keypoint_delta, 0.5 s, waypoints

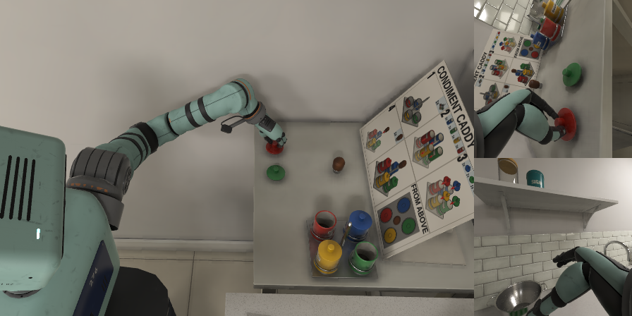R 70 527 -27, 74 51 44, 65 -37 -67, 81, tips 13 -10 103, 18 89 104, 3 89 105. L 92 847 743, 18 94 27, -84 0 54, 6, tips 13 -26 104, 13 -53 105, 6 -37 62. Base. Camera 874, -1 77 63, 100 2 0

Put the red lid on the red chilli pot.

R500500500500500500500499499 L503488493506500497495500503t501490497i502512497m500500497 B500500499
